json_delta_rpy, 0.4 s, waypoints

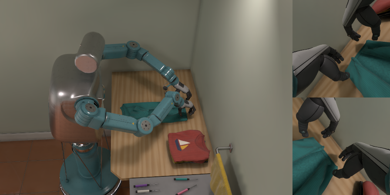R 662 -18 824, 3 0 -100, 98 17 2, 45, tips 15 17 124, 21 77 125, 4 77 126. L 668 108 828, 4 -1 -100, -94 32 -4, 45, tips 15 -17 124, 21 -77 126, 4 -77 125. Base. Camera 221 -1229 2220, 11 70 -71, 99 -14 2

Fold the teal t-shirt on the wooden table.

{"right": {"position": {"x": 2.6, "y": 1.0, "z": -32.9}, "rotation": {"roll": 0.2, "pitch": 1.0, "yaw": -0.5}, "thumb": {"thumb_x": 0.2, "thumb_y": 0.1, "thumb_z": 0.0}, "index": {"index_x": 0.0, "index_y": 0.2, "index_z": 0.0}, "middle": {"middle_x": 0.0, "middle_y": 0.1, "middle_z": 0.0}}, "left": {"position": {"x": 5.4, "y": -1.9, "z": -36.7}, "rotation": {"roll": 0.3, "pitch": 1.9, "yaw": 0.7}, "grip": 0.46, "thumb": {"thumb_x": 0.1, "thumb_y": -0.6, "thumb_z": 0.3}, "index": {"index_x": 0.0, "index_y": -0.2, "index_z": 0.0}, "middle": {"middle_x": 0.0, "middle_y": -0.1, "middle_z": 0.0}}}
